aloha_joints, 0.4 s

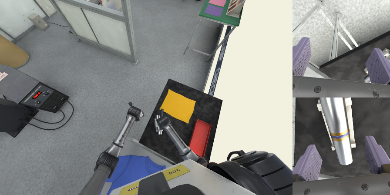R joints -18 2 -15 104 -3 -85 28, 261 -158 93, 0 0 -100, -23 -97 0, 74. L joints 12 3 -44 82 10 -89 43, 380 12 117, 0 0 -100, 0 -100 0, 94. Torso joints 631. Base. Camera 213 -18 955, 34 -11 -93, -31 -95 0
[0.209, 0.048, -0.776, 1.434, 0.180, -1.551, 0.757, 1.00, -0.321, 0.041, -0.258, 1.807, -0.047, -1.487, 0.490, 0.79, 0.631, 0.000, 0.000, 0.000]

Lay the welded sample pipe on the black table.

[0.209, 0.048, -0.777, 1.432, 0.180, -1.550, 0.757, 1.00, -0.301, 0.034, -0.252, 1.704, -0.040, -1.400, 0.494, 0.66, 0.631, 0.000, 0.000, 0.000]
